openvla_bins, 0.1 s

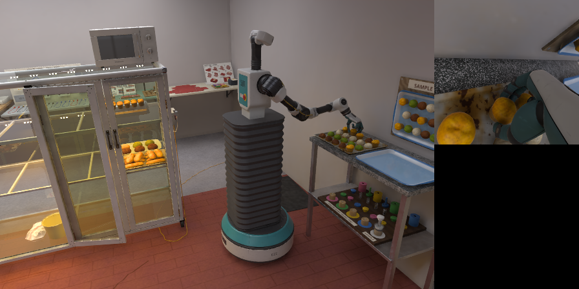R 953 -93 2119, 5 92 38, 89 13 -44, 39, tips 15 20 124, 24 73 126, 6 74 125, -10 40 64, -21 39 58. Base. Camera 807, -5 -92 -38

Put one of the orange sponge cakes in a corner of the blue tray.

129 119 116 128 128 128 61 128 128 128 128 127 128 128 128 128 128 128 127 128 128 127 128 128 128
